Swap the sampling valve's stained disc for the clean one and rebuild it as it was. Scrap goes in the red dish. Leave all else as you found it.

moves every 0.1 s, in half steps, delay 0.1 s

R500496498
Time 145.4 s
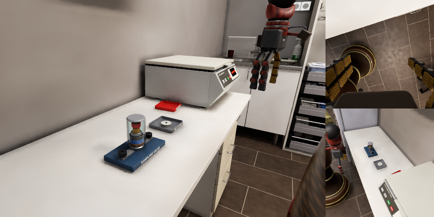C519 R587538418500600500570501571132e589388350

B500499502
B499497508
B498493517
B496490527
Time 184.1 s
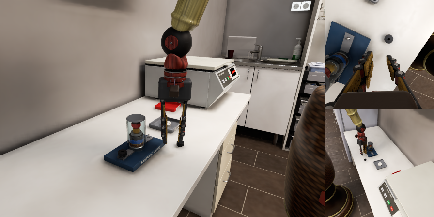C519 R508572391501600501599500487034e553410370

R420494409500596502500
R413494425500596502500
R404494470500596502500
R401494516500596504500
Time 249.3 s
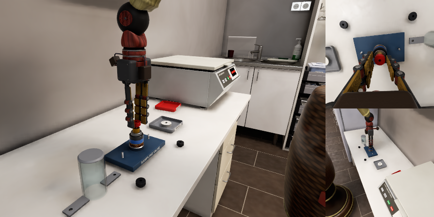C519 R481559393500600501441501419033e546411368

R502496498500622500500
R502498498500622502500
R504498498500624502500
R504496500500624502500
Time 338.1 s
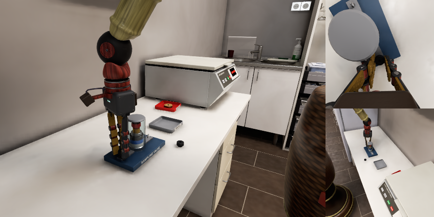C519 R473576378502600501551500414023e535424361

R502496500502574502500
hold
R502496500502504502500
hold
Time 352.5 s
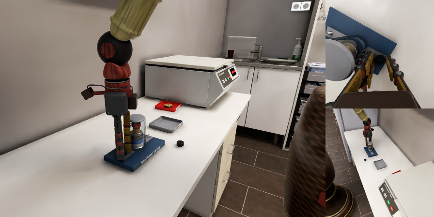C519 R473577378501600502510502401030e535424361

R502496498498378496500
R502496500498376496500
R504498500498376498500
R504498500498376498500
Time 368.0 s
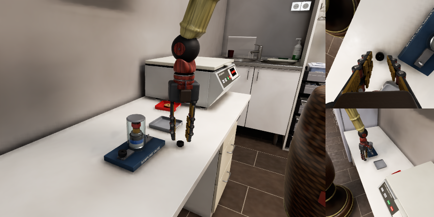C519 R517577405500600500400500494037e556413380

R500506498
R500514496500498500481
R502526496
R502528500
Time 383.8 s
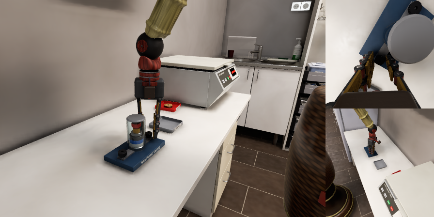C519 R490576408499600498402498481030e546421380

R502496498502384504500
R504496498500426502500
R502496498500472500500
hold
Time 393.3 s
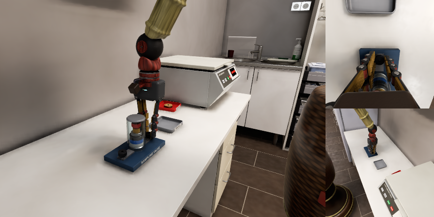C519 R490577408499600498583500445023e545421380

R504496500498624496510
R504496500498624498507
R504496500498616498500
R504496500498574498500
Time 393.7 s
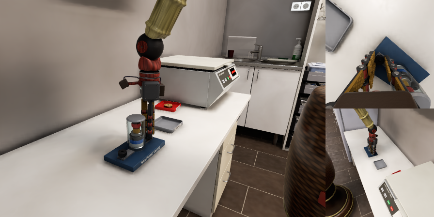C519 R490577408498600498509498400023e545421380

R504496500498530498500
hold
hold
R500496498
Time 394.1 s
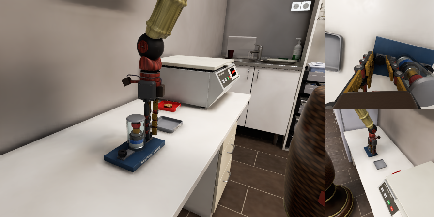C519 R490577408498600497475497403030e545421381

hold
hold
hold
R502496500500450502500
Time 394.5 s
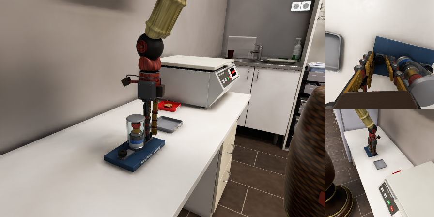C519 R490577408499600497476497403030e545421381

R502496500502400502500
R502496500502378502500
R502496498502378502500
R504496498500376504500
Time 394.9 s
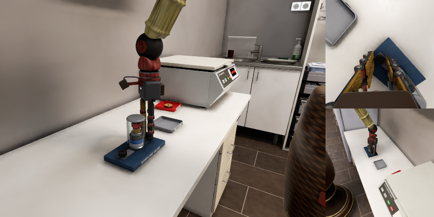C519 R490576408499600497542498409030e544421380

R504496498500376504500
R504496500502376502500
R502496500502376502500
R502496500502376502500
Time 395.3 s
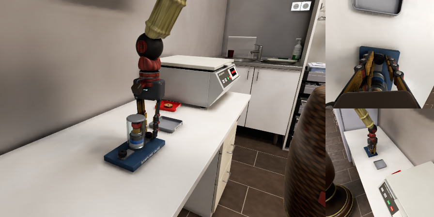C519 R490576408499600498597500476030e545421380

R502496500502376502500
R502496500502376502500
R502496500500376502500
R502496500500378502500
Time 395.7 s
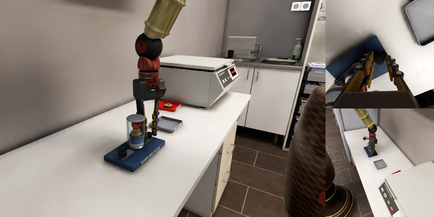C519 R490576408500600498580501561030e545421380

R502498500500378504500
R502496498502376504500
R504496498502376504500
R502496498502376502500
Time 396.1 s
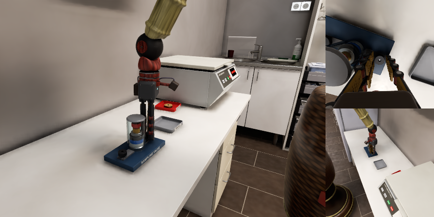C519 R490576408499600498503502600030e545421380

R502498500502376502500
R502496500502376502500
R502496500502376504500
R502496500502376504500
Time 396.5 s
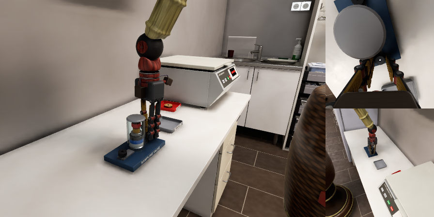C519 R490577408499600498424500565030e545422380

R502496500502376502500
R502496500502376502500
R502496498500376502486
R502496498500378502500
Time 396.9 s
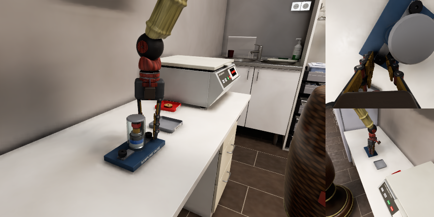C519 R490577408498600498402498481030e545422380

R502496500502386504500
R504496500502426502500
R504496498500470500500
hold
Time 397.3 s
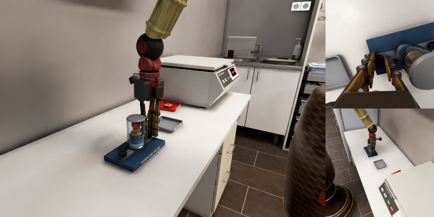C519 R490577408498600498434497425024e546422380

hold
hold
R504496500500500500504
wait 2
R504496500500544500500
R504496500500586500500
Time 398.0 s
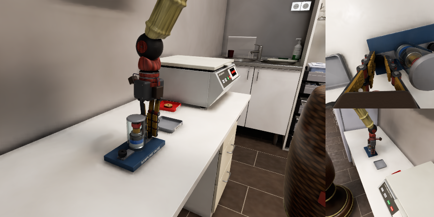C519 R490577408499600497435497424023e545422380

R504496500498606498500
R504496498498608498500
R504496498498608498500
R504496498498608498500
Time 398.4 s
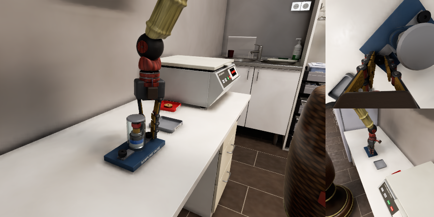C519 R490577408498600498402498482023e546422380

R504496498498608496500
R504496498498608496500
R504496498498608496500
R504494498498604498500
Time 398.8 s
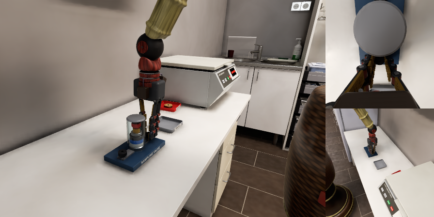C519 R490577408498600499416499555023e545421380

R504494498498580498500
R504494498498554498500
R504494498498540498500
R504494498498536500500
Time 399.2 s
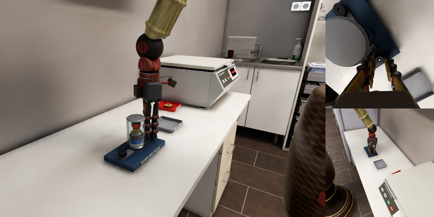C519 R490577408499600499460500592023e545421380

R504494498498536500500
R504494498498540498500
R504494498498564498500
R504494498498590498500
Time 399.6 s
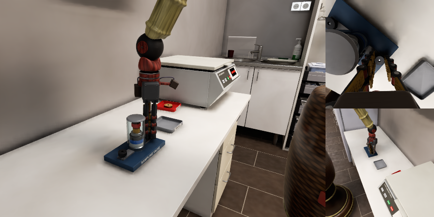C519 R490577408499600499486501599023e545421380

R504494498496604498500
R504494498496608498500
R504494498498608498500
R502494498498604498500
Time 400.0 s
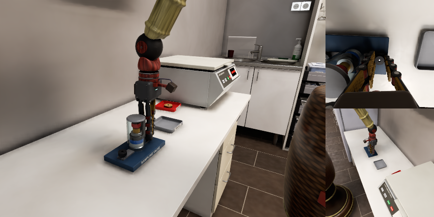C519 R490577408499600498552502586023e545421380

R502496500500482500500
hold
hold
hold
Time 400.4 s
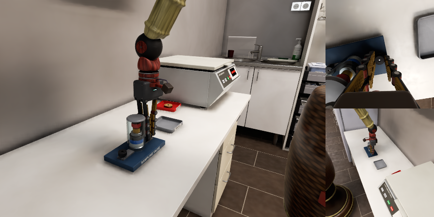C519 R490577408500600498563502578023e545422380

hold
R504496498500500500510
R504496498500500500508
hold
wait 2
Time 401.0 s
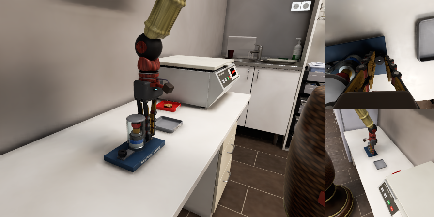C519 R490577408500600498561501579024e545422380

hold
hold
hold
R502480500500500502500
R504460500
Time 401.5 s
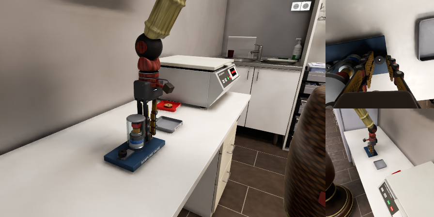C519 R490577408500600498561501579031e544422380

R508436498
R516422495504500500500
R531414490
R551414481502500498540
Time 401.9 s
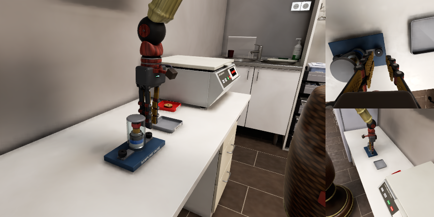C519 R492563407499600500561501579031e550413377

R572428473500500498540
R584442469500500498540
R592456464498500498540
R590462462498500498540
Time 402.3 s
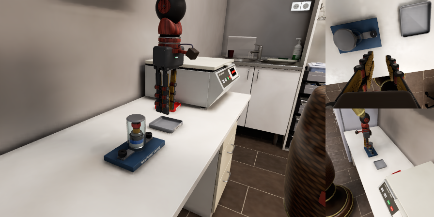C519 R507550402499600501561500579032e563399371

R574470467500500498540
R555474477500500498540
R531486486500500498540
R512494495
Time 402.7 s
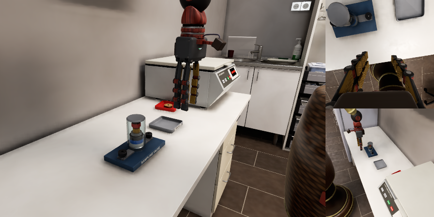C519 R520544396499600500561500579064e574390365

R502498500
hold
hold
hold
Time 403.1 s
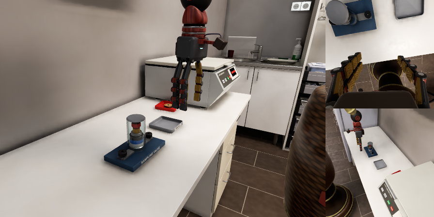C519 R521544396500600500561500579090e575390365

hold
hold
hold
hold
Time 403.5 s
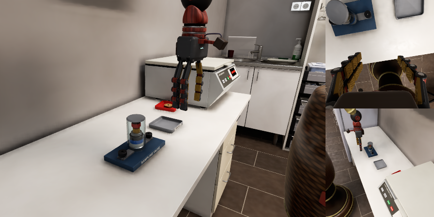C519 R521544396500600500561500579090e575390365

hold
hold
hold
hold
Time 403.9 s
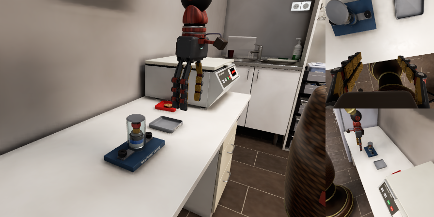C519 R521544396500600500561500579090e575390365

done
